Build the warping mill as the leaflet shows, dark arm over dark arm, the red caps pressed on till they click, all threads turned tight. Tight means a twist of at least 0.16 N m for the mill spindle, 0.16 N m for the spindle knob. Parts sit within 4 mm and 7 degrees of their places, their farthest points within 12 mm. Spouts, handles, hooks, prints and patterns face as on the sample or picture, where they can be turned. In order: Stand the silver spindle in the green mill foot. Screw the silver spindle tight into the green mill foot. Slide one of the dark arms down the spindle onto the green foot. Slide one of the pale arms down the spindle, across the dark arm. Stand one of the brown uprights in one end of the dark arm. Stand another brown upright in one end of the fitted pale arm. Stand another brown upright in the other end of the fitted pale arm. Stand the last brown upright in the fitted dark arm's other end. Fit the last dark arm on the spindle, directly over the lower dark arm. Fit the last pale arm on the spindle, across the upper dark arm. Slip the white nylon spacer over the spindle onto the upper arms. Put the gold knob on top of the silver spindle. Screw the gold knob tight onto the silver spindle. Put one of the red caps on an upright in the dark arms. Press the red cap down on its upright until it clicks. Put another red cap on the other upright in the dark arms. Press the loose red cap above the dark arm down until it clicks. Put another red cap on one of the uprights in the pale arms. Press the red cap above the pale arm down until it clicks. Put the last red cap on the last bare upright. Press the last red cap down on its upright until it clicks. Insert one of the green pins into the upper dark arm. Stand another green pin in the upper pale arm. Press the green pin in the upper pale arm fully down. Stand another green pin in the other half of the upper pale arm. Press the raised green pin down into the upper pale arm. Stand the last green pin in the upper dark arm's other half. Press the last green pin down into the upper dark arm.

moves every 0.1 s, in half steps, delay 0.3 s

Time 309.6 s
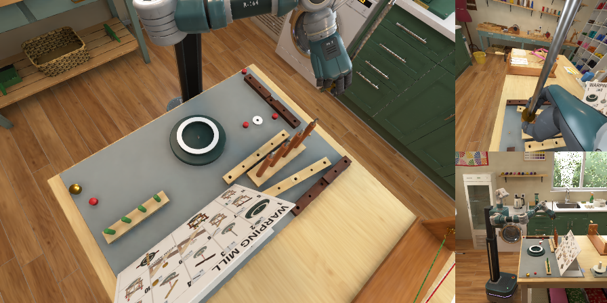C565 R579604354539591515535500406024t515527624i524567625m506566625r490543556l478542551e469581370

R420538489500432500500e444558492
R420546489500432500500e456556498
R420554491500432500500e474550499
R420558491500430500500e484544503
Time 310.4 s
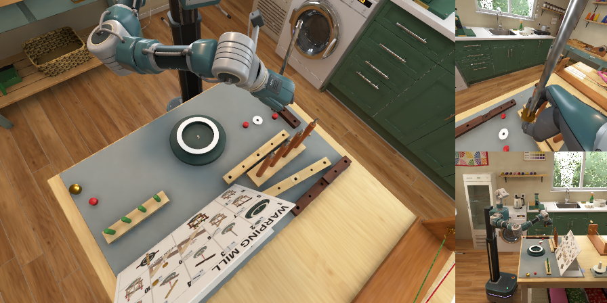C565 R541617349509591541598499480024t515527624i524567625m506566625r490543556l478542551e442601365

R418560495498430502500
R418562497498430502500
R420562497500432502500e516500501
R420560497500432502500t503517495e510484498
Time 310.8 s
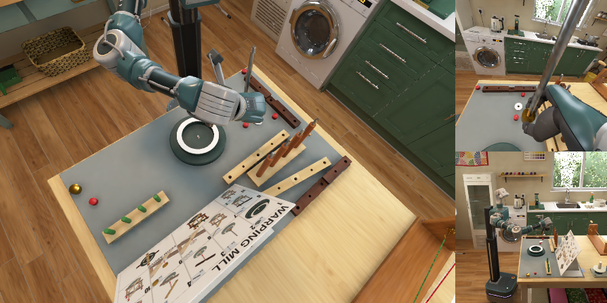C565 R522631347488591541595499530024t514527624i524566625m506566625r490543556l478542551e443607365

R420558495498432502500e506480498
R432562497498438502500e506482500
R450562500498448502500e510488500
R472548501498466502500e514494499
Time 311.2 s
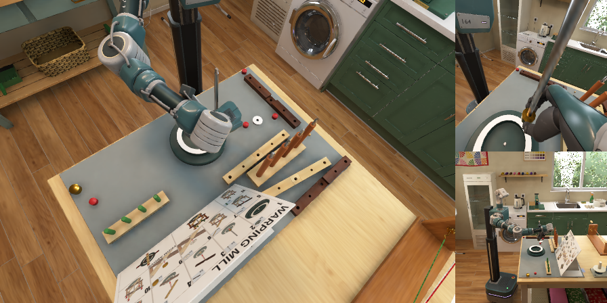C565 R504645345470591529569499573024t514527624i524566625m506566625r490543556l478542551e445607365

R492534502498482502500e520496499
R500528504e518500499
R500526504
R500516504500500500500
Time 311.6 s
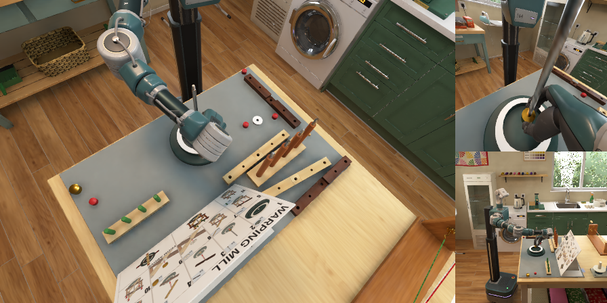C565 R492658343461591516537500593024t514527624i524567625m506566625r490543556l478542551e445605365

hold
hold
hold
hold
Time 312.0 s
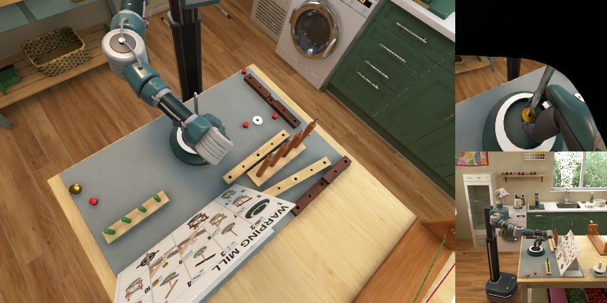C565 R491663343460591514534500594024t514527624i524567625m506566625r490543556l478542551e447606365

hold
R502496504
hold
hold
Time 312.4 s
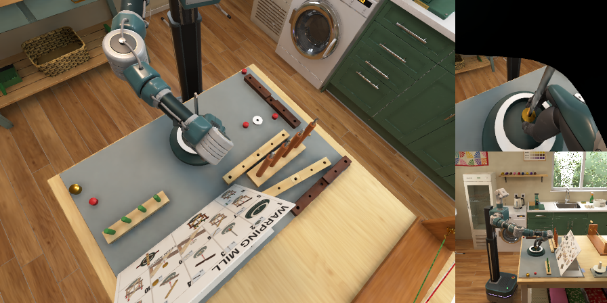C565 R492663343460591514534500594024t514527624i524567625m506566625r490543556l478542551e447606365

hold
R500498504498500500500
R500500504496500498500
R500500504494502498500
R500500504494502498500t503516495m500491496
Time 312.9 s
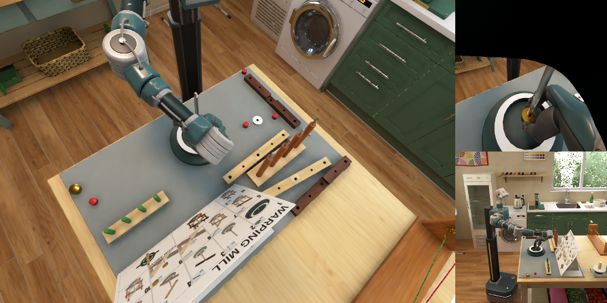C565 R492663344460591514534500594024t514527624i524567625m506566625r490543556l478542551e447606365

R500502502496500498500
R500502502
R500502504
R500502504
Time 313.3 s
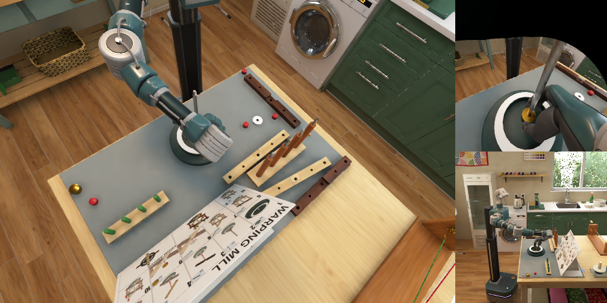C565 R492664344462592511535503594024t515527624i524567625m506566625r490543556l478542551e445605365

R500502504
R502504504
R502504504
R500504504
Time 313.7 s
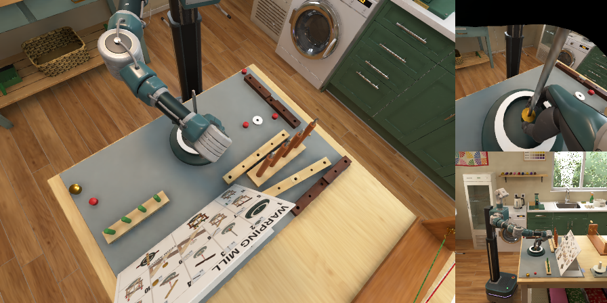C565 R492665343462592511535503594024t515527624i524567625m506566625r490543556l478542551e444606365

R500504502
R500502502
R500500504
hold
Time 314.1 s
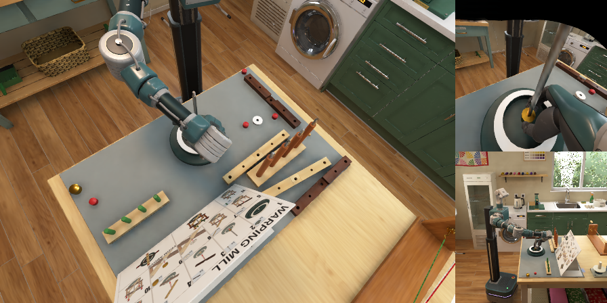C565 R492666344462592511535503594024t516527624i524567625m506566625r490543556l478542551e445606365

hold
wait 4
R498500502500526500500
R498500500500554500500
R496500498498576500500e434506503
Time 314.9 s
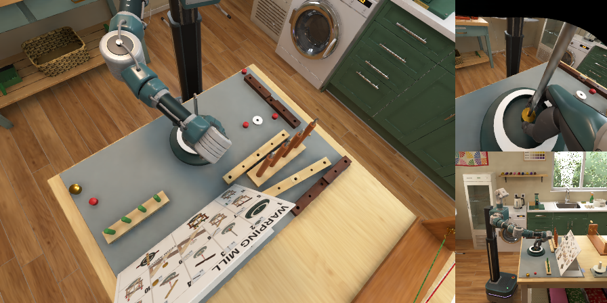C565 R492667344462592511535503594024t515527624i524567625m506566625r490543556l478542551e445607365

R494500498498592500500
R492500498500600500500e387502520
R492500498500602500500e383498529
R492500500500604500500e379492539
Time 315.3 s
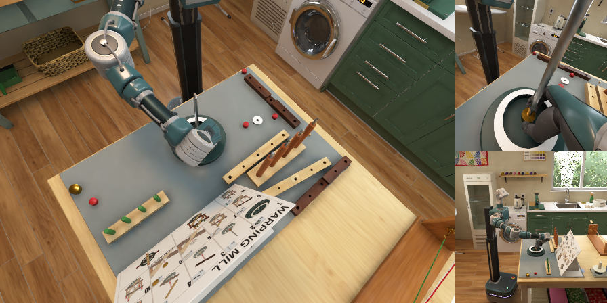C565 R491667343470592525571504571024t515527624i524567625m506566625r490543556l478542551e436608366

R492500502500604498500e384490547
R492500504500600498500e400486548
R494500504500596500500e420470543
R494500504500582500500
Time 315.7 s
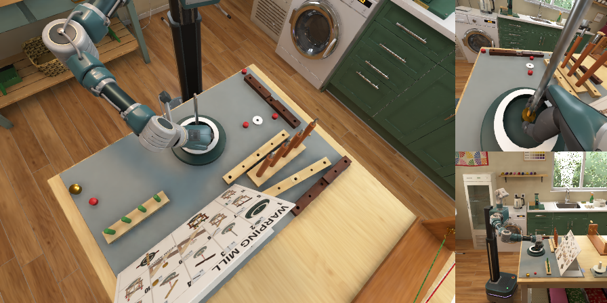C565 R491667343495592539600504502024t515528624i524567625m506567625r490543556l478542551e411607372

R496500506498566500500
R498500506498558500500
R498500506500556500500
R498500506502554500500e483508515
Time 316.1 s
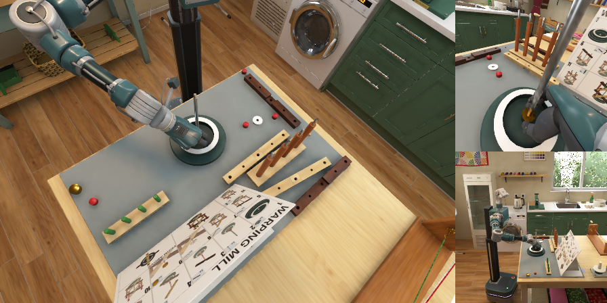C565 R490667344520592534581504441024t515528624i524567625m506566625r490543556l478542551e393602381

R498500508500556500500t501515496i498491498e487528515
R500500508500558500500e492534510
R500500508500566500500e506548504
R500500510500582500500e524550491
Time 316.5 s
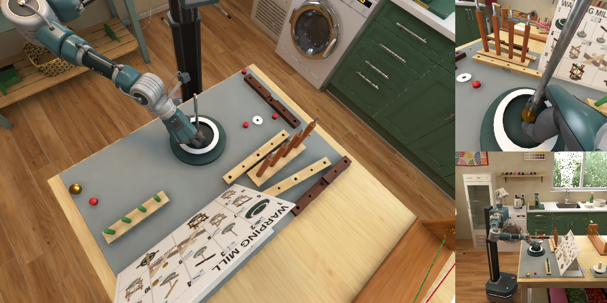C565 R490667344532592523551504414024t516528624i524567625m506566625r490543556l478542551e388600385

R500500510500596500500
R502500510500600500500
R504500508500592500500
R504500508500576500500
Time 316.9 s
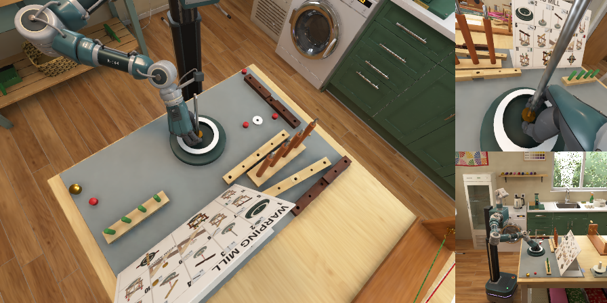C565 R490667345540592503499504400024t515528624i524567625m506566625r490543556l478542551e389609385

R504498506500552500500
R502498504500524502500
Re510496494
hold
